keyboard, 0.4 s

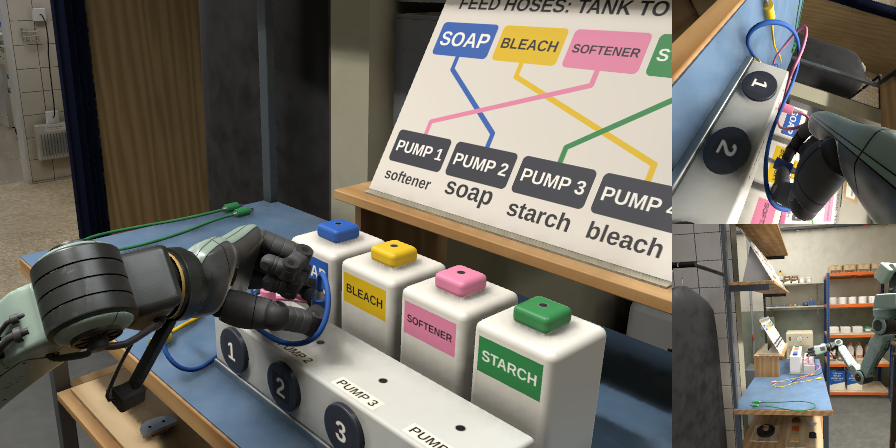R -9 321 674, 93 34 14, -12 -9 99, 2, tips 24 41 129, 24 70 131, 8 54 76, -14 51 67. Base. Camera 443, 0 32 95, 100 0 0

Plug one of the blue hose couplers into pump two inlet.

> x2
